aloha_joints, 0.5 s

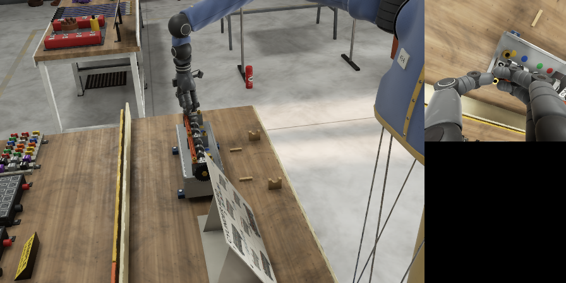R joints 99 65 -115 89 -74 3 5, 732 -623 178, 0 0 -100, -32 95 0, 1, tips 0 -14 159, 15 5 158, -15 14 161. Torso joints 847. Base. Camera 873 1090 1081, -12 -84 -52, -98 17 -5
[1.731, 1.141, -2.005, 1.559, -1.286, 0.059, 0.090, 0.01, 0.000, -0.014, 0.159, 0.015, 0.005, 0.158, -0.015, 0.014, 0.161, 0.847, 0.000, 0.000, 0.000]

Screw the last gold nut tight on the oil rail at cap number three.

[1.687, 1.138, -1.937, 1.557, -1.315, 0.044, 1.038, 0.00, 0.000, -0.006, 0.154, 0.015, 0.005, 0.157, -0.015, 0.004, 0.157, 0.844, 0.000, 0.000, 0.000]
